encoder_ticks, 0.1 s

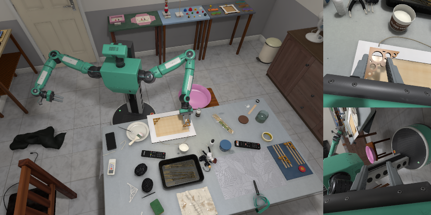R joints 49 108 -67 100 -22 94 -22, 319 -520 180, -11 88 -47, 6 -46 -88, 42. L joints 48 125 -80 129 -136 22 64, 357 624 103, 65 22 -73, 32 -95 0, 40. Torso joints 503. Base. Camera 1317 550 1545, -60 -9 -80, -14 99 -1
2608,3280,1285,3184,1802,3113,1793,42,2589,3470,1142,3515,505,2297,2781,40,503,0,0,2048

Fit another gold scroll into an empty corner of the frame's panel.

2608,3279,1286,3185,1801,3113,1795,42,2587,3469,1142,3513,506,2295,2780,37,503,-8,-10,2043
